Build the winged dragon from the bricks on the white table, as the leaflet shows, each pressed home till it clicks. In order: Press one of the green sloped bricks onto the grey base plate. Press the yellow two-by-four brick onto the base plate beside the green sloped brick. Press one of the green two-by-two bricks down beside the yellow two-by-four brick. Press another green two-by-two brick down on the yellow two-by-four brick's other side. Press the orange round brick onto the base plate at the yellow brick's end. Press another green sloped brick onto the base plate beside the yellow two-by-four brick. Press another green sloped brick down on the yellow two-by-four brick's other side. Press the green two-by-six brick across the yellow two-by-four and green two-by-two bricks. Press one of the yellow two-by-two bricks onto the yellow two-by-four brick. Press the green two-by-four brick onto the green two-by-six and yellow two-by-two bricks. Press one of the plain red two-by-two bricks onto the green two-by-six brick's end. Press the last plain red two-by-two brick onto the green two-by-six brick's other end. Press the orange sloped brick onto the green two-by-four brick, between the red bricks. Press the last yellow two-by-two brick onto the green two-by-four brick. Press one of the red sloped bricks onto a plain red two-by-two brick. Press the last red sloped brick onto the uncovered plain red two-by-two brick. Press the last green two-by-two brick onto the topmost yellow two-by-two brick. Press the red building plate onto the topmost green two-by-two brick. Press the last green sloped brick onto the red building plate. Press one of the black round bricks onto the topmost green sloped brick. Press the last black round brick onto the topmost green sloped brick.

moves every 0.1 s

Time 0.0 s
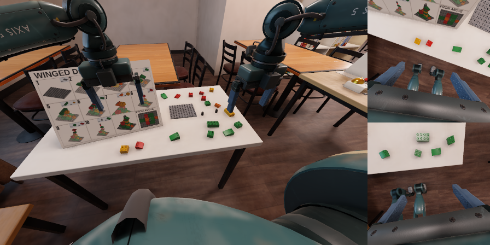C544 R550559331500600500596500528110e607493284 L451558330500600500596500529110e400513276 E484544

hold
R501500501500501500500
R506500503501503500500
R515499506502508501500
R524500510503514501500
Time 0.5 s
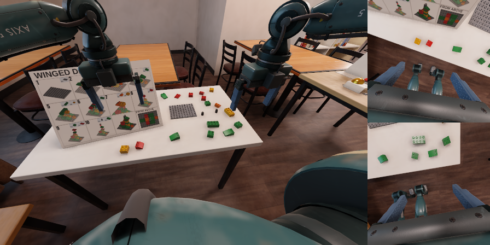C544 R554559333499600502598500519110e609495282 L451558330500600500596500529110e400513276 E484544

R532502513504519502500
R539505514503522502500e523526486
R543511513503526503500e524534487
R544518513502528503500e524539487
R542525511501529504500e520544490
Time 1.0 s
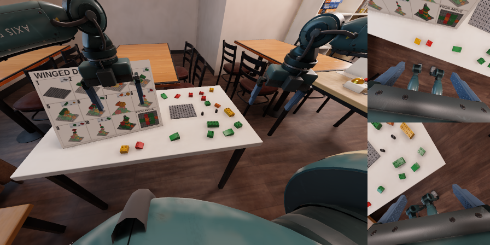C544 R576565340496600508596506474110e621510275 L451558330500600500596500529110e399513276 E484544

R536532509499530504500e516548494
R526538509497528504500e511552500
R516542509496526503500e505554508
R505544510495523502500e499554513
R493543511495520500500e492549518
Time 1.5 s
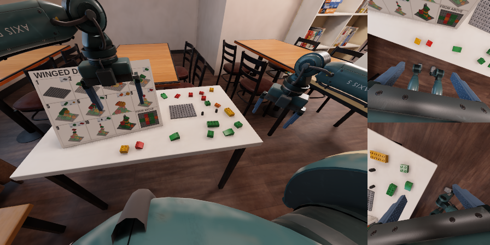C544 R585587345493600504572508431110e625538276 L451557330500600500596500529110e399513276 E484544

R484539512496516499500e487543521
R478533512497513498500e483538523
R476526512498511498500e482528523
R476519512499508497500e482522521
R479514510499505497500e484516518
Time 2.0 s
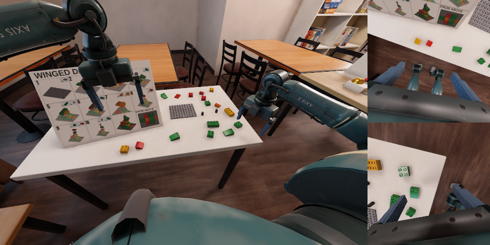C544 R573602352497600500556501417110e617557288 L451558330500600500596500529110e400513276 E484544

R483509507500504498500e487511514
R489505504e492506508
R495502502500501499500e496502504
hold
hold
hold
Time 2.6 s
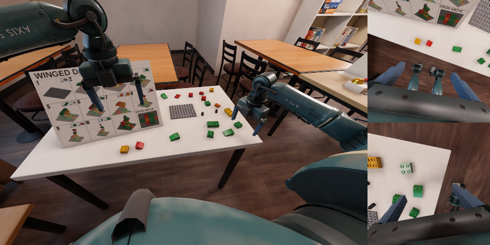C544 R569604353500600499554500416110e613560293 L451558330500600500596500529110e400513276 E484544

R486511510500513501460
R474522519500525501460
R475525518500524500460
R484521512501518500460
R492512505501510500467
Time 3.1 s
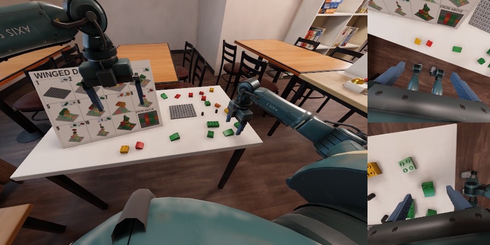C544 R560613360499600500524500403078e603568299 L451558330500600500596500529110e400513276 E484544

R497505501
hold
hold
hold
hold
R499503499
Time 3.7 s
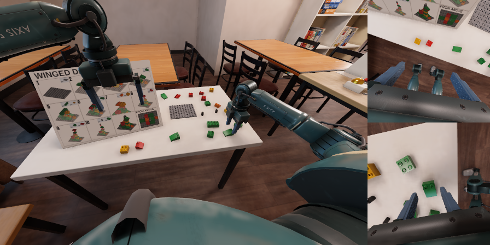C544 R559615360499600500521500402054e603569299 L451558330500600500596500529110e400513276 E484544

R498507498499500500500
R498513498
R499517499
R500515500
R500509500
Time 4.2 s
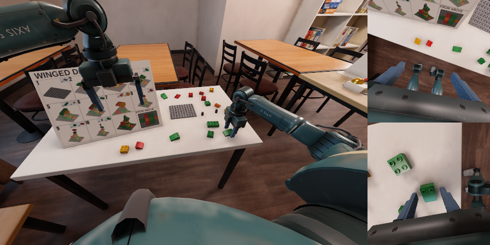C544 R559622360499600499521500402054e602571298 L451558330500600500596500529110e399513276 E484544

R500504500
hold
R500500500
R500500500500500500460
R500500500500501500460
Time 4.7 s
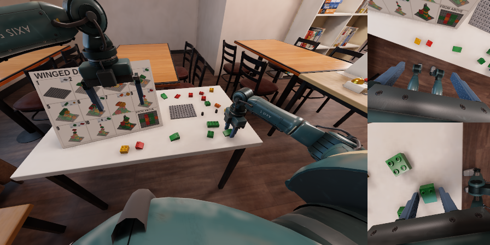C544 R559622360499600499521500402043e602571298 L451558330500600500596500529110e400513276 E484544

R500500500500501500460
R500500500500500500462
hold
hold
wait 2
R500491500
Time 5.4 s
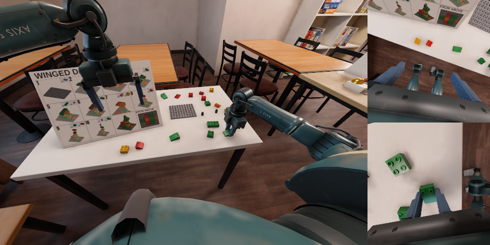C544 R559622360499600499521499402030e602571298 L451558330500600500596500529110e399513276 E484544

R500479499500503500500
R499465495500516500500
R497458490500530500500
R490465480499541500500e501500499
R481479471499546500500e500504498
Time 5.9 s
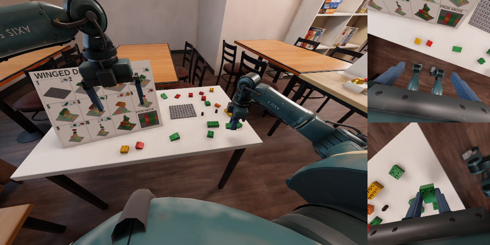C544 R555604353499600500472500404030e604568299 L451558330500600500596500529110e400513276 E484544

R475496466499548499500e505496498
R475507466498546500500e508488499
R478509473499535501500e503494500
R482507482499523500500e498503501
R489504491499511500500
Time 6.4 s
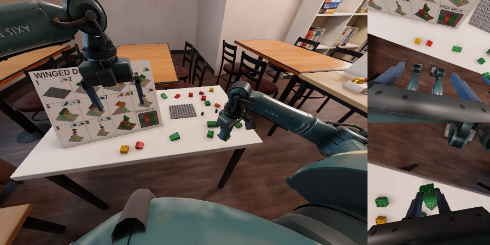C544 R544606340500600500420500439030e605566298 L451557330500600500596500529110e400513276 E484544

hold
hold
hold
B503498502
B513492509
R500501501 B527484518
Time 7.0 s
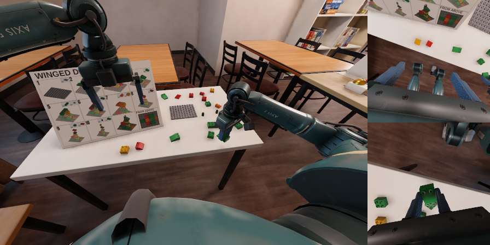C543 R544606340500600500420500440030e605567299 L451557330500600500596500529110e400513277 E484544

B539477526
B546473530
B546472530
B542475527
B532481522
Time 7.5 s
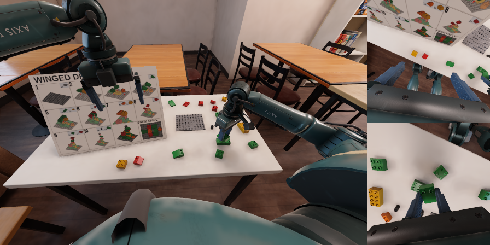C544 R544607339500600499420500440030e604567298 L451558330500600500596500529110e399513276 E484544

B519488513
hold
hold
hold
hold
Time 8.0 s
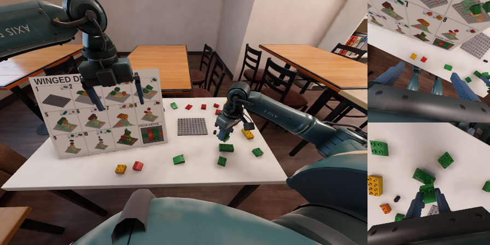C543 R544606340500600499420500440030e605567299 L451557330500600500596500529110e400513276 E484544

hold
hold
R494496510500513500500e492498509
R487493522500527500500e484495518
R483491528500538500500e479492523
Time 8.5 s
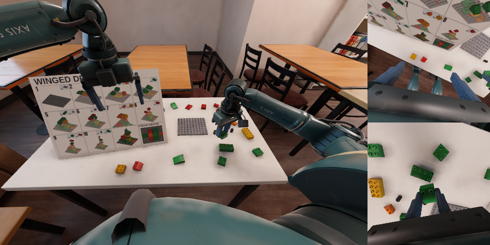C544 R541605344500600499410500457030e601566302 L451558330500600500596500529110e399513276 E484544

R483490530500544500500e479489523
R483490530500547500500e477491521
R483490529500548500500e477490520
R484493528500548500500e476492518
R484495528501547500500
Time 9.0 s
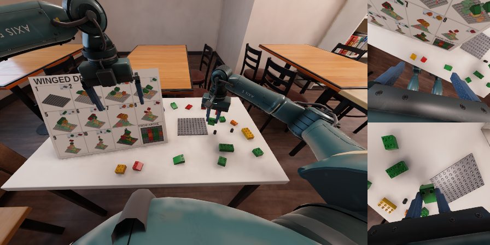C544 R532600360500600499409501541030e589561314 L451558330500600500596500529110e400513276 E484544

R484502527501547499500
R485510526500548499500
R487520522500547500500
R491528516501545500500
R495529509501537500500
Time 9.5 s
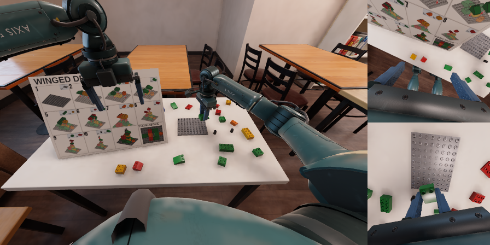C544 R525607372501600499473501596030e575564318 L451558330500600500596500529110e400513276 E484544

R498524504501526500500
R500513501501514500500
R500505499
hold
R500500500
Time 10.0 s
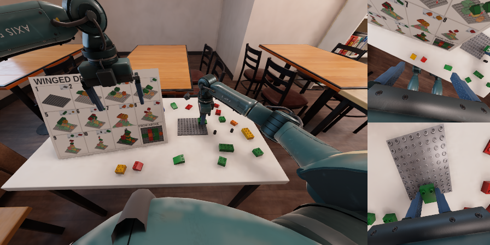C544 R524614373501600500498500600030e573568317 L451558330500600500596500529110e400513276 E484544

hold
R501504500
R501508499499500499500
R500511499
R499510500
R500508500
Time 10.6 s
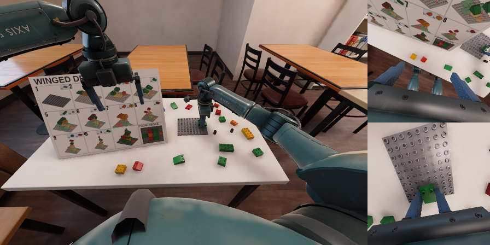C544 R524618373501600499498501600030e573569317 L451558330500600500596500529110e400513276 E484544

R500505500
R500503500
R500503500
R500506500
R500509500
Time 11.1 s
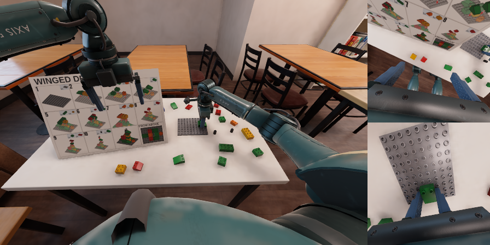C543 R524620373501600499498501600030e573569317 L451557330500600500596500529110e400513276 E484544

R500512500
R500514500
hold
R500512500
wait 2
R500506500
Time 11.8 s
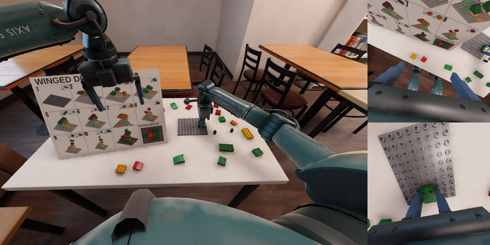C543 R524620374502600499498501600030e572570317 L451557330500600500596500529110e400513277 E484544

R500501500500500500510
R500500500500500500503
R500499500500500500506
R500498500
R500496501
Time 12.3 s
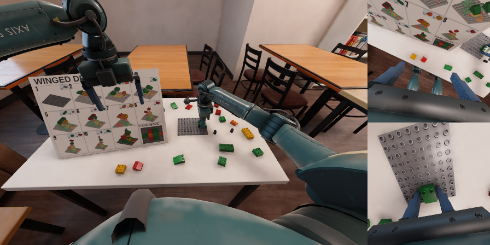C544 R524620373502600499498501600040e572570317 L451557330500600500596500529110e400513276 E484544

R500489500
R502481499500498501514
R514472497500487500500
R528469493500474500500
R542477489499462500500
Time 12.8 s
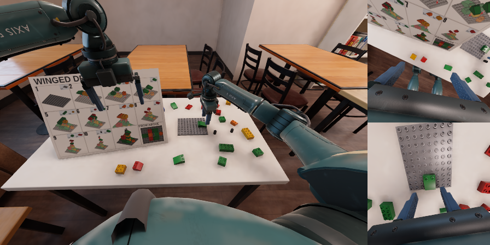C544 R530609372501600500478501598054e579565316 L451558330500600500596500529110e400513276 E484544

R553489486499455500500
R556498485499452500500
R555501485500452501500
R554504485500452501500
R555506486500452500500
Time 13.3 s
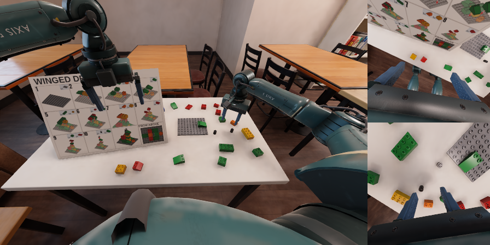C544 R559607364500600500411500546054e604558303 L451558330500600500596500529110e400513276 E484544

R556510486500453500500
R553513486499457500500
R537515489500470500500
R519514494500483500500
R507509498500492500500
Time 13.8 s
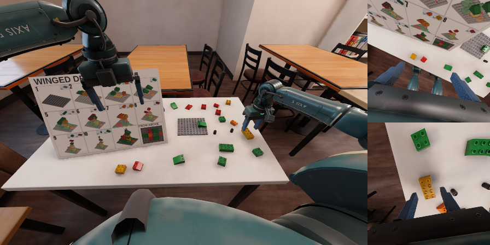C544 R582613358500600500401500483054e616552291 L451557330500600500596500529110e399513276 E484544

hold
hold
R500500500
R500502500
R500512500
R499521500
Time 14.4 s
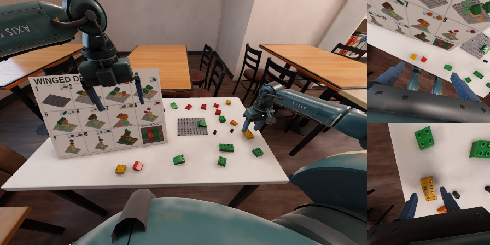C544 R582616358500600500402500481054e616553291 L451558330500600500596500529110e400513276 E484544

R499519500
R500511500500500499500
R500505500
hold
hold
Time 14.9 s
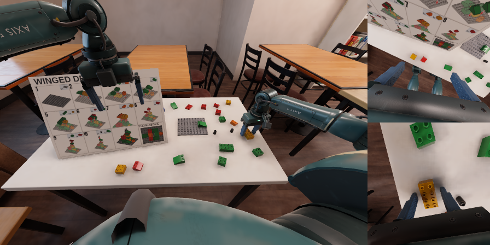C544 R582622358501600499402501481054e615555292 L451558330500600500596500529110e400513276 E484544

R500500500500500500460
R500500500500500500460
R500500500500500500460
R500500500500500500461
hold
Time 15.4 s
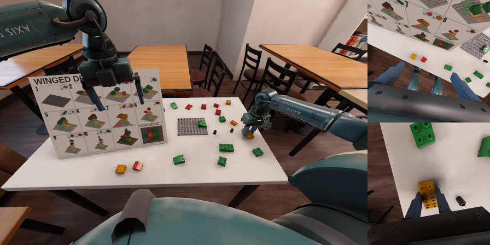C544 R582622358501600499402501481031e615555292 L451558330500600500596500529110e400513276 E484544

hold
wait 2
R500491500
R499480500500499500500
R491469502500493500500
R479465505500485500500
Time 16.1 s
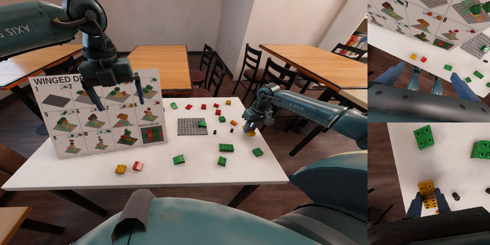C544 R581614358501600500403501477030e615553292 L451558330500600500596500529110e399513276 E484544

R461471509500477500500
R448481511499472500500
R441491512499469500500
R440496513500466500500
R440500513501465500500
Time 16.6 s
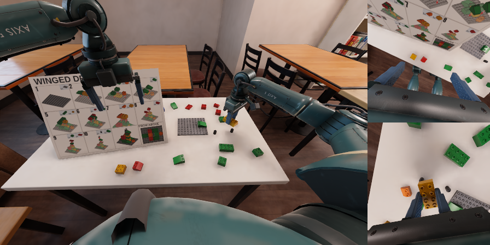C544 R554605364501600499428500430030e601558306 L451558330500600500596500529110e400513276 E484544

R440502513500465500500
R440504513500466501500
R440505512500467501500
R441509512501469500500
R446513511501473500500
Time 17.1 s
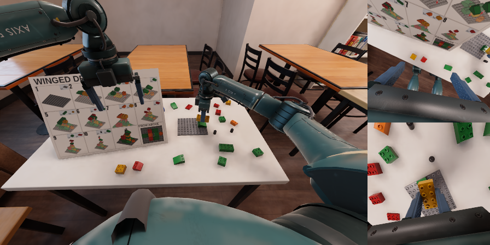C544 R521607370501600499483499401030e575560320 L451557330500600500596500529110e400513276 E484544

R464516508501482501500
R482515504501490501500
R494509501500496501500
hold
R501500500500500500500
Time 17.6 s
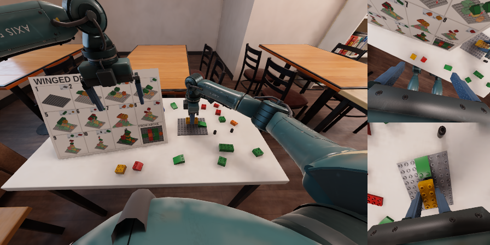C544 R510613373501600499502499400030e565561322 L451558330500600500596500529110e400513276 E484544

hold
hold
hold
R500507500
R500513501
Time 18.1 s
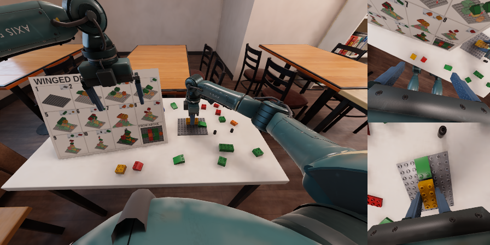C544 R511614373501600499502499400030e565561322 L451558330500600500596500529110e400513276 E484544

R501514500
R502510500
R502507500
R501505500
R500504500
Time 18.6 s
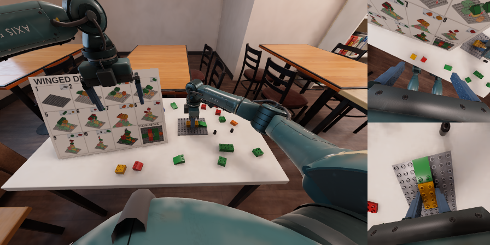C544 R511619373501600499502499400030e565563321 L451558330500600500596500529110e400513276 E484544

R499504500
R499506500
R500510500
R500514500
R500517500
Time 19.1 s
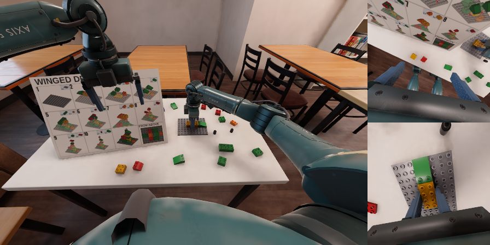C543 R511620373501600500502500400030e565564321 L451557330500600500596500529110e399513277 E484544

hold
hold
hold
R500508500
R500502500500500500510
R500500500500500500503
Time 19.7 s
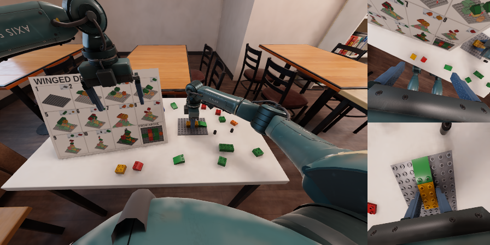C544 R511621373501600500502500400038e565564321 L451558330500600500596500529110e400513276 E484544

R500499500500500500506
R500498500
R500496501
R500490501
R501483498500502500514
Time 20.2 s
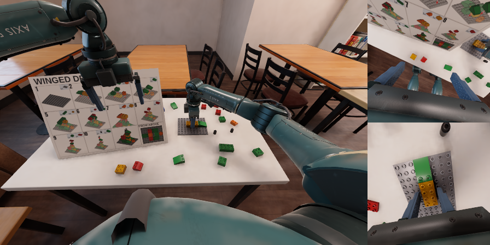C544 R511617373501600500502500400044e565563321 L451557330500600500596500529110e400513276 E484544

R509479486500512500500
R518479474500523500500
R528481467500534500500
R534483464499542500500
R536485463499545500500
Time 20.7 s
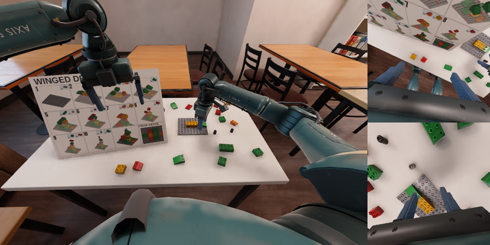C544 R524607358501600500448501414054e583562316 L451558330500600500596500529110e400513276 E484544

R536486463499545500500
R536486461499544500500
R534486461499542500500
R524490469499530500500
R514494480499517500500
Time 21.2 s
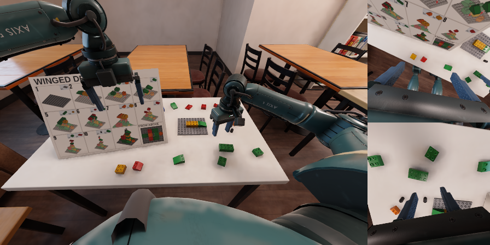C544 R540600340500600500406501466054e603560303 L451557330500600500596500529110e399513276 E484544

R506498490499508500500
hold
hold
hold
hold
R502501500500498500500e500505498
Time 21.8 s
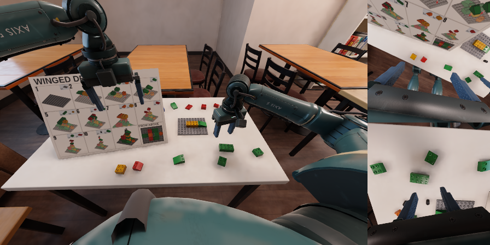C544 R541600338500600500405500470054e605559302 L451558330500600500596500529110e400513276 E484544

R505503499499496501500e501508495
R509505499499494501500e505510491
R514507499500492501500e508510487
R518508498500490501500e510511483
R521508497500489501500e510511481
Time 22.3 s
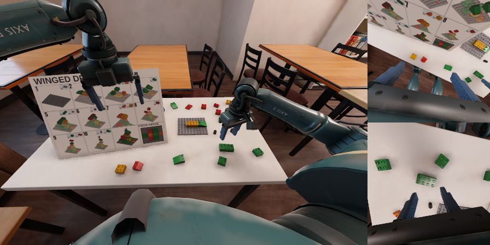C544 R548603337498600499410498457054e608564296 L451557330500600500596500529110e400513276 E484544

R523508497501489500500e510510480
R523507497501490499500e510508481
R522506497501491499500e509505483
R519504497500492499500e506504487
R514502498500494498500e505502491
